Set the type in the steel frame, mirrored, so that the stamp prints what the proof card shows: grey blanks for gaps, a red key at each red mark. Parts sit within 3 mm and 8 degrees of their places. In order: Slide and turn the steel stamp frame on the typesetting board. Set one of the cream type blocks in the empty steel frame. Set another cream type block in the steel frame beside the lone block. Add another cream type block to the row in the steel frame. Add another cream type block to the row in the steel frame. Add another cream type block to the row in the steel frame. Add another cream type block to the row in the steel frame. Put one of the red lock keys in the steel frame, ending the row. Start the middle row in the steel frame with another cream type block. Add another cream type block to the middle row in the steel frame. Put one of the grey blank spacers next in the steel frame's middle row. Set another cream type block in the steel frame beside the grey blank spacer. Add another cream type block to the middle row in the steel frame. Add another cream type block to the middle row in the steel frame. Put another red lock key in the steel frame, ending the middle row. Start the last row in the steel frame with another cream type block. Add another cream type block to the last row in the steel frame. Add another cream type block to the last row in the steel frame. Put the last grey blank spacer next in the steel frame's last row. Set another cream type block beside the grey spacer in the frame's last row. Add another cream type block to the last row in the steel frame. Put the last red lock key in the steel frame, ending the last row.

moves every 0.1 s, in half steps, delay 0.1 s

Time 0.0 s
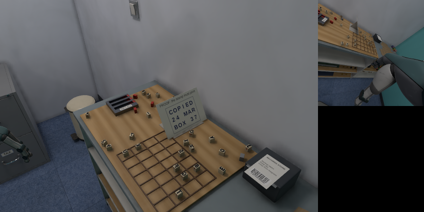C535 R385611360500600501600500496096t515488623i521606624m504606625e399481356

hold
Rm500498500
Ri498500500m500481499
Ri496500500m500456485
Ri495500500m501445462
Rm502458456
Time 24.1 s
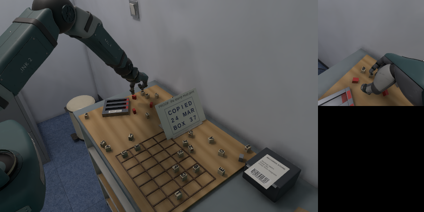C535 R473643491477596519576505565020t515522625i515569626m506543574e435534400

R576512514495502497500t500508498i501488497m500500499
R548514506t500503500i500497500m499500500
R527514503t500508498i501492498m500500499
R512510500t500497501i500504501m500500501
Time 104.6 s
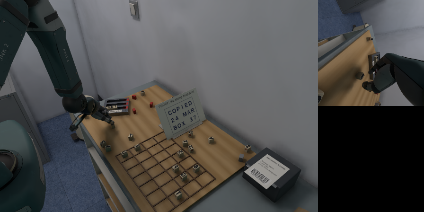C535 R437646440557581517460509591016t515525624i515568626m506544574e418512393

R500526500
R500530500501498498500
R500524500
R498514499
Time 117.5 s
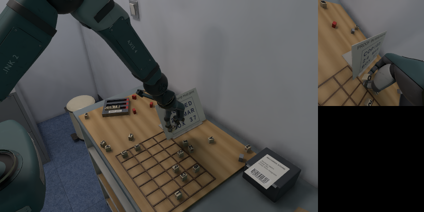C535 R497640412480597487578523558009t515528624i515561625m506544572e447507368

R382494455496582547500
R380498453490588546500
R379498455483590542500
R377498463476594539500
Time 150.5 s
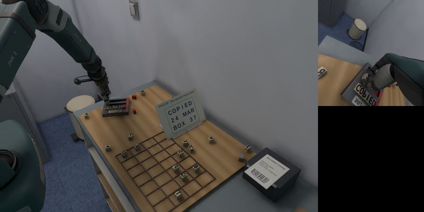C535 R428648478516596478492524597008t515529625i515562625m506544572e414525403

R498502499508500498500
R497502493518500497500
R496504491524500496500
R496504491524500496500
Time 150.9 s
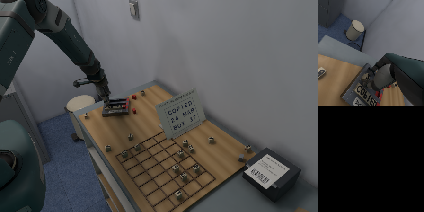C535 R428648477518598488493514599009t515529625i515562625m506544572e413523402

R497504493517500496500
R499500497
hold
hold
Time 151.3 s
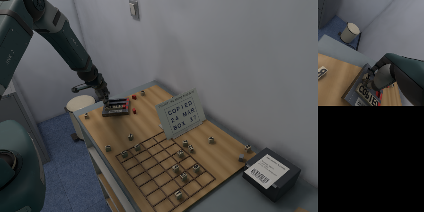C535 R427649477519598495493507600008t515530625i515562625m506544572e413522402

hold
Rt500501500i500499500
Rt500499500i500501500
Rt500496500i500503500
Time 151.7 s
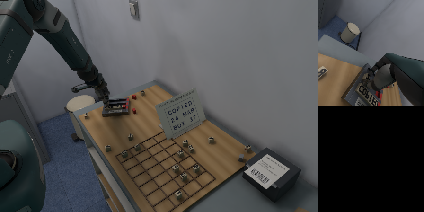C535 R427649477519598495493507600008t515530625i515562626m506544572e413522402

Rt500495500i500504500
hold
hold
Rt500495501
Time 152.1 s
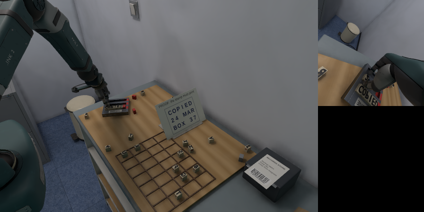C535 R427649477519598495493507600012t515528624i515566626m506544572e413522402

Rt500494501
hold
Rt500493501
Rt500492501
hold
R500500496t500490501i500503500
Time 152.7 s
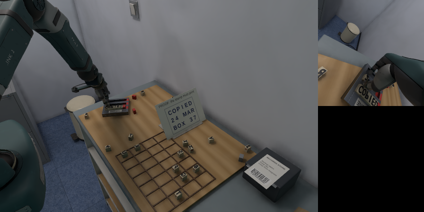C535 R427648477519598495493507600013t515527624i515566626m506544572e413522402

R501486494496498500500m500500501
R504474486488494497500t500490501m500500502
R514472466473484495500t500490500
R522476446458472492500t500501500
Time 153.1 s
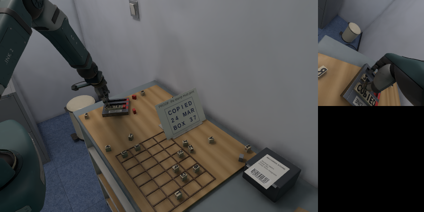C535 R428645475521597490489513599022t515519625i515569626m506544573e413519399

R527484430438456494500t500506500
R530490418425444500500t500507500
R528496414418434510500
R524500413419432520500
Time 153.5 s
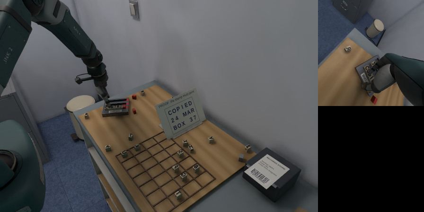C535 R435642456535581453455558568017t515524625i515569626m506544574e417521400

R520504416420432533500
R515506415423434544500
R514508414428440554500
R510510412433448562500
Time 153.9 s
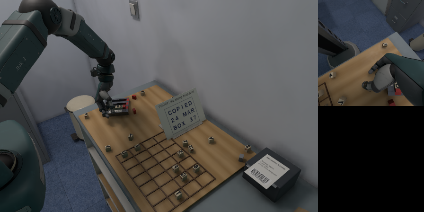C535 R439642437542562433419559504017t515525625i515569626m506544574e422538407

R507512417443460561500
R503512427453472556500
R503514436465482544500
R500514448474488533500
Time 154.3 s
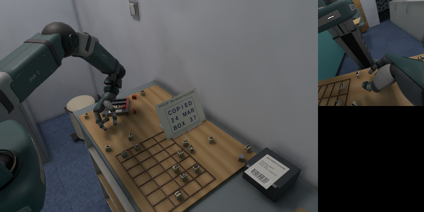C535 R440644423537553424407523471017t515525625i515569626m506544574e426553410

R498514466485494521500
R498514480491498511500
R499512490
R499506497499500502500
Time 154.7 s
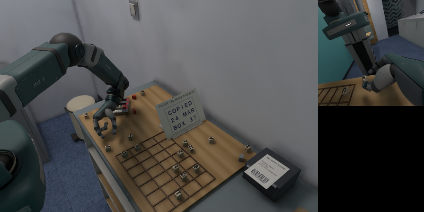C535 R439647416533550420406507466017t515525625i515569626m506544574e428558410

R498502499
hold
hold
hold
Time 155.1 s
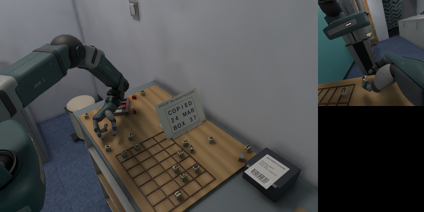C535 R439647416533550420406507466017t515525625i515569626m506544574e427558410

R500500486
R498502473502502501500
R500506467
R500512467503502499500
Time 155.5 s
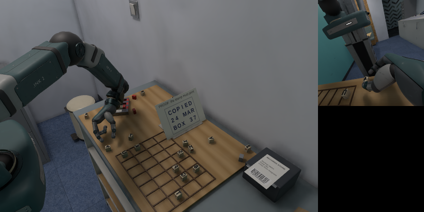C535 R439648410532551420406506467017t515525625i515569626m506544574e428555410

R499518476
R500522486500502500500
R501524494
R501522498
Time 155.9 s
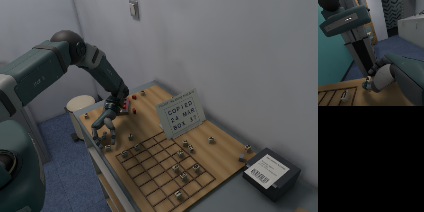C535 R439652408531551420406507468017t515525625i515569626m506544574e429556409

hold
R500504500
R500500500
hold
Rt500506500i500494500
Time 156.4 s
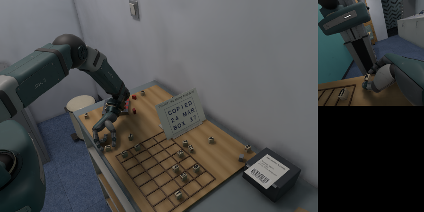C535 R439654408531551420406507468017t515525625i515569626m506544574e429558410

hold
Rt500506500i500494500
Rt499505500i500494500
Ri500494500
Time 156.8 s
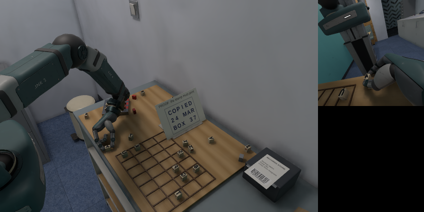C535 R439654408531551420406507468008t515530625i515563626m506544574e429558410

Rt500502499i500497499
Rm500500499
Rm500500498
hold
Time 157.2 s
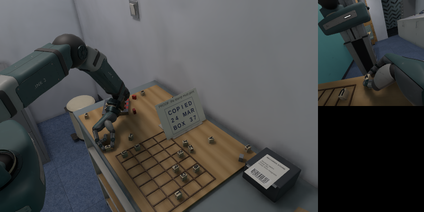C535 R439654408531551420406507468008t515530625i515562626m506544572e429558410

hold
R498484496
R492468495500498500500
R467464493500490500500
R446474499500484500500
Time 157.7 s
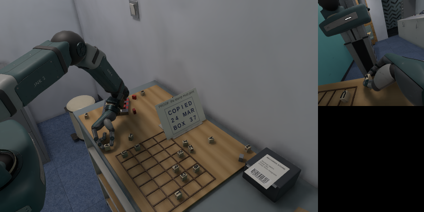C535 R437650407532551420406507467008t515530625i515562626m506544572e427552410

R461488547500484500500
R494498596500490500500
R518506615
R520508607500498500500
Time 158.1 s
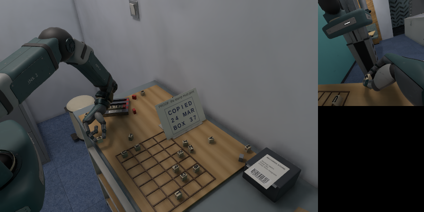C535 R433647423540551424410507458008t515530625i515562626m506544572e421561413

R513510577
R504508538
hold
hold
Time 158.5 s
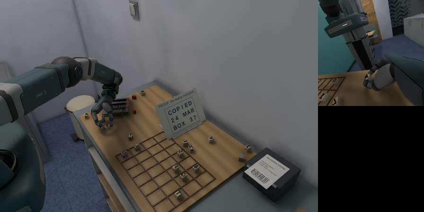C535 R435649433540551424410507457008t515530625i515562626m506544572e420577412

hold
R500500500502500501500
hold
R500498500500500500500
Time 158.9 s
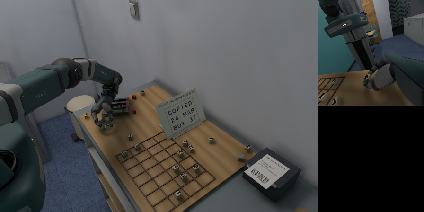C535 R435649433540552425410507457008t515530625i515562626m506544572e420576413

hold
hold
R498504492
R495508482
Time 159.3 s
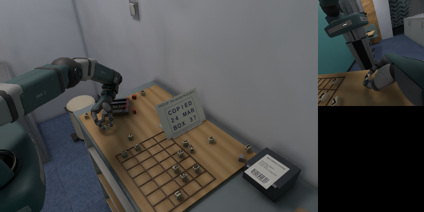C535 R434649433540552424410507457008t515530625i515562626m506544572e420576413

R495514482
R497520486
R498520492502500501500
R499516497503498502500
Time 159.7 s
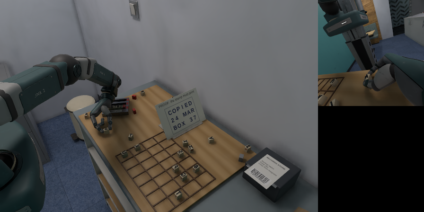C535 R433653430541552425410507457008t515530625i515562626m506544572e420574413

R498508499511496505500
R499502497521490511500
R500496496538480522500
R500494493549470531500
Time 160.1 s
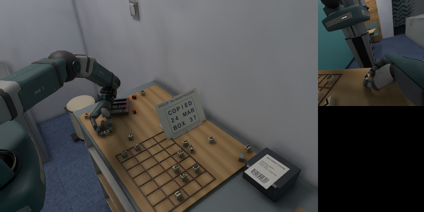C535 R433654430541562433412507453008t516530625i515562625m506544572e419562413

R500492493551462535500
R501492491549454538500
R503494492546448540500
R504496493537444539500
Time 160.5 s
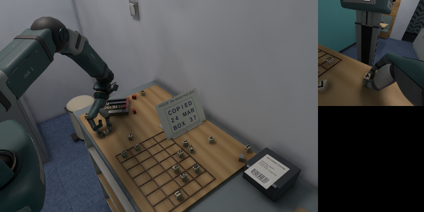C535 R433654430535590472428507431008t515530625i515562626m506544572e419538408

R502498497529446537500
R502498497520452532500
R501498498513464525500
R500500500507476516500
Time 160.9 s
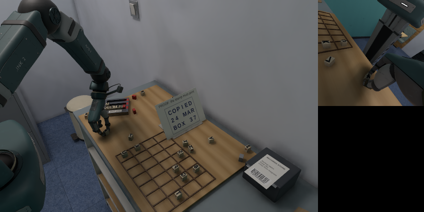C535 R432654430516599500455507411008t515530625i515562626m506544572e419530404

R500500500502488508500
R500500500501496503500
hold
hold
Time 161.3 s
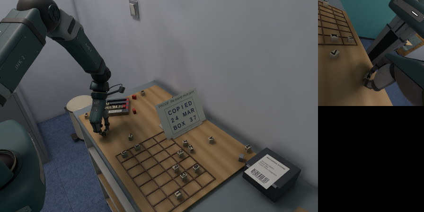C535 R432654430510599503462507408008t515530625i515562626m506544572e420529404

Rt500501500i500499500
Rt501500500i500500501
Rt500498500i500502500
Rt500496500i500504500
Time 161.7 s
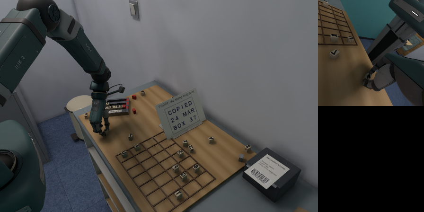C535 R432654430510599503462507408010t516529625i515563626m506544572e420529404

Rt500495500i500505499
Rt500497500m500500501
hold
Rm500500502
